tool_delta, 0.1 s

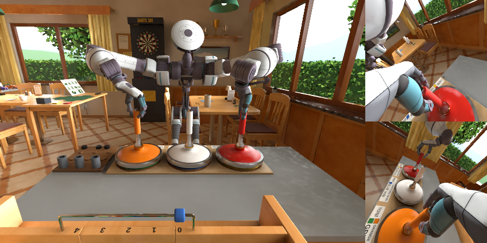R -241 228 879, 0 100 0, 93 0 -37, 37, tips 22 29 154, 30 86 155, 6 86 155. L 320 230 883, 1 100 1, -32 1 -95, 36, tips 22 -29 153, 30 -86 155, 5 -86 154. Base. Camera 505, 0 29 96, 100 -1 0

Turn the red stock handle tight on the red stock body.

R499501500500500458501t500500500i500500500m500500500 L502500500499499451501t500500500i500500500m500500500 B500500500
